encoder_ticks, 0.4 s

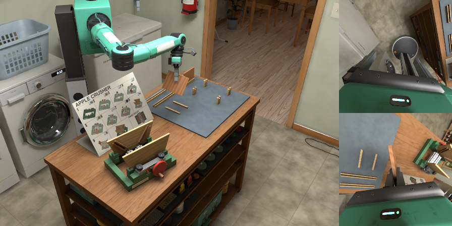R joints 96 80 -99 117 -103 103 54, 446 -508 267, -10 -34 -93, -30 -88 35, 7. L joints 107 68 -76 137 -63 105 -107, 352 279 429, -1 0 -100, 0 -100 0, 110. Torso joints 789. Base. Camera 69 -2018 1138, 18 80 -58, 98 -22 0
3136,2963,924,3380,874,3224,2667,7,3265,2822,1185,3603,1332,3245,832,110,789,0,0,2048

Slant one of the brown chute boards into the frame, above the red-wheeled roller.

3123,3053,945,3313,746,3301,2671,0,3264,2822,1185,3603,1331,3245,832,110,789,0,0,2048
